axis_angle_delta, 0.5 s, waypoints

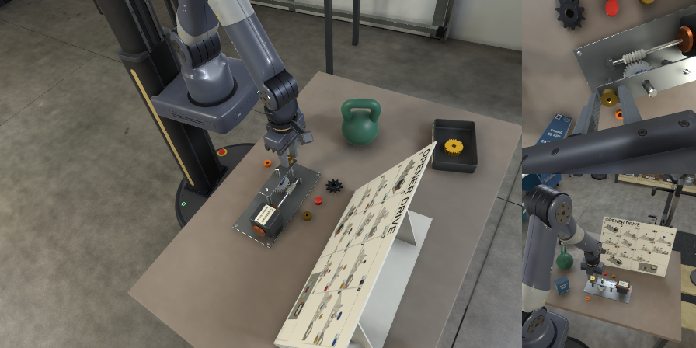R 406 -152 815, 0 0 -100, -14 -99 0, 29. Base. Camera 754 -677 1541, -42 48 -77, 86 48 -17

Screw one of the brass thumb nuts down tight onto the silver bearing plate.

position: -0.1 0.0 -0.1; rotation: -0.01 -0.01 1.00 14.5; gripper: 2.8
base: 0.0 0.0 0.0
